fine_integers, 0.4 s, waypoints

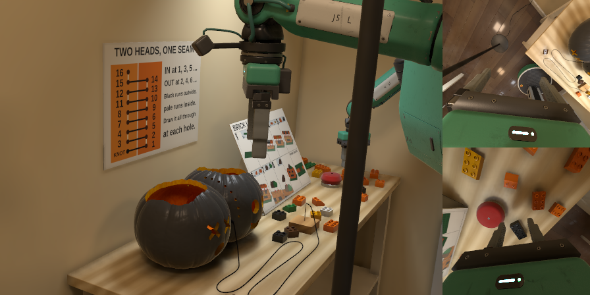R 112 -668 846, -1 2 -100, -98 -21 1, 49. L 566 418 1164, 0 0 -100, 0 -100 0, 110. Base. Camera 636 1219 1345, -2 -97 -24, -100 1 5
11210,-66813,84631,-24361,19738,281,4947,56624,41781,116408,31409,9,-31,11000,0,0,0

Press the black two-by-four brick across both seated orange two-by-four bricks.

9780,-61098,81999,-26920,16239,31,4947,56621,41794,116372,31398,8,-27,11000,0,6,-2
